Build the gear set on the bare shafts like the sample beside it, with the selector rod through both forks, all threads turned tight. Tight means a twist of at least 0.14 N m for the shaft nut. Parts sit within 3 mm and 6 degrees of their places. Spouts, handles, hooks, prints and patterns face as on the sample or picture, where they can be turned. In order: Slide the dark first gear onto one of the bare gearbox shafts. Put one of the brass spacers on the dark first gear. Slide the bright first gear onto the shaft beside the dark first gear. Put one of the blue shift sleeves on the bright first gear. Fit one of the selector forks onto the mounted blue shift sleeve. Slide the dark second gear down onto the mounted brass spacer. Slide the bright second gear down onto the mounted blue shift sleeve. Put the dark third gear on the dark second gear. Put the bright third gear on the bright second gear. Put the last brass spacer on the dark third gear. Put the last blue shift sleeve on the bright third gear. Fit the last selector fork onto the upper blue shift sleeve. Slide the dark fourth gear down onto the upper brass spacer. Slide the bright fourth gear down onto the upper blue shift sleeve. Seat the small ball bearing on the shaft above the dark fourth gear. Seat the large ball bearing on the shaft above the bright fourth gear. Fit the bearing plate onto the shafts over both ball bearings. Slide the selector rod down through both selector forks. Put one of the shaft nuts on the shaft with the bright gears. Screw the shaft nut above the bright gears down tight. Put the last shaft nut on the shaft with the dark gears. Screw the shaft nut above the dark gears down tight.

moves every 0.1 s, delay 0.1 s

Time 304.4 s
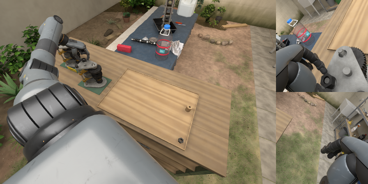C554 R642598246499600499568501573096t517487622i529606623m506607625r482607621e585501163 L410626412501600500411501455018t516478623i525432624m506456569r487460561e415575322 E543554

L497501498500466500500m500500503
L496500498500453501500m500500502r500500502
L497499497501449501500
L499499497502449500500m500500501r500500501e495522465
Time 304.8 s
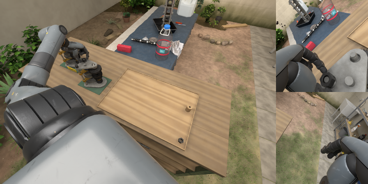C554 R642598246499600500568501573096t517487622i529606623m506607625r482607621e585502163 L409627412500600500457500410018t516478624i526430625m506456574r487460566e405585303 E543554

L500499498501448500500m500500501r500500501
L500500499500448500500
L501501498500447501500
L501501498500447501500t500498500
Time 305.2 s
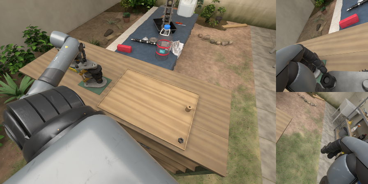C554 R642598246499600500568501573096t517487622i529606623m506607625r482607621e585502163 L408627410501600501534501406018t516478624i526430625m506456575r487460566e409595297 E543554

L501500498500453501500t500494500i499506500
L501500498500464501500t500498500i499509500
L501500499500477501500t501496499i500501500
L500501500499488501500t502491498i500503499m500500497r500499498
